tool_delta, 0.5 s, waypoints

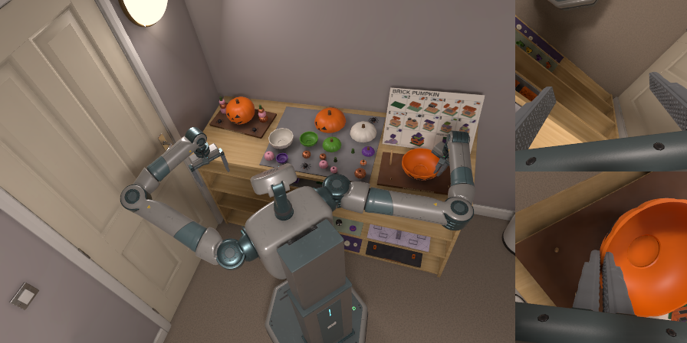R 551 1493 1083, -10 99 14, -59 -17 79, 5. L -468 1288 1063, 0 100 0, -87 0 -49, 128. Base. Camera 1581, -16 76 63, 98 20 0

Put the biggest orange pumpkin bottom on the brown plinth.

R500499503500500500495 L500500500500500500500 B500500500
